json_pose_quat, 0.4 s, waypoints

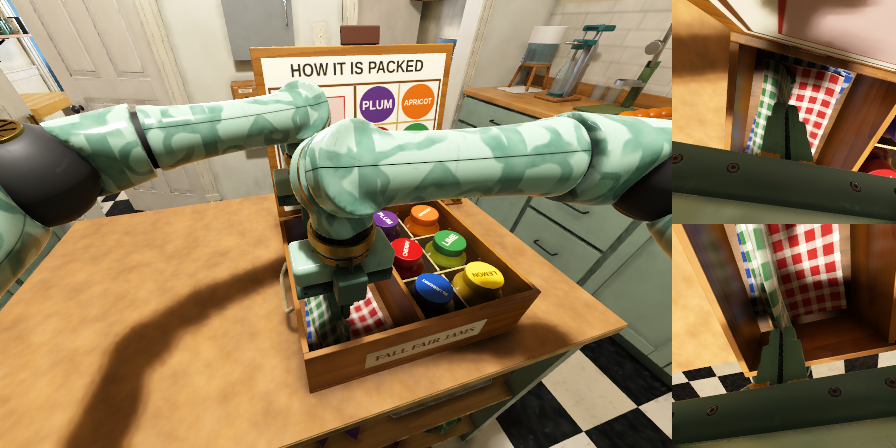R 405 -5 126, 1 0 -100, 27 -96 0, 2. L 588 49 124, 1 1 -100, 28 -96 0, 2. Base. Head 0 38. Camera 200 0 437, 79 0 -62, 0 -100 0
{"right": {"position": [0.405, -0.005, 0.126], "rotation": [0.000, 0.991, 0.136, 0.005], "gripper": 0.002}, "left": {"position": [0.588, 0.049, 0.124], "rotation": [0.003, -0.990, -0.140, -0.005], "gripper": 0.002}, "base": [0.000, 0.000, 0.000], "head": [0.001, 0.665]}

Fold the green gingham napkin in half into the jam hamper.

{"right": {"position": [0.410, -0.024, 0.115], "rotation": [0.001, 0.991, 0.137, 0.005], "gripper": 0.000}, "left": {"position": [0.593, 0.030, 0.113], "rotation": [0.002, -0.990, -0.140, -0.005], "gripper": 0.000}, "base": [0.000, 0.001, -0.001], "head": [0.004, 0.664]}
